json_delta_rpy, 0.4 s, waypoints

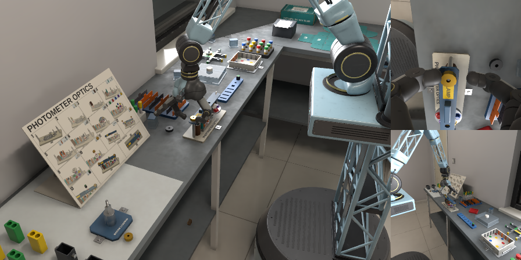R 589 143 92, 0 1 -100, 98 -17 0, 36, tips 0 -33 159, 30 125 157, 0 26 160, -30 124 157. Base. Camera 255 1297 888, 22 -79 -58, -97 -25 -1

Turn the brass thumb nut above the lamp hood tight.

{"arm": {"position": {"x": -24.1, "y": 13.3, "z": -0.7}, "rotation": {"roll": -0.1, "pitch": -0.1, "yaw": -0.2}, "grip": 0.21, "thumb": {"thumb_x": 0.0, "thumb_y": 6.0, "thumb_z": -2.0}, "index": {"index_x": 0.0, "index_y": -0.2, "index_z": 0.1}, "middle": {"middle_x": 0.0, "middle_y": 1.1, "middle_z": -0.1}, "ring": {"ring_x": 0.0, "ring_y": -0.6, "ring_z": 0.7}}, "base": {"forward": 0.2, "left": 0.0, "turn_left": 0.0}}
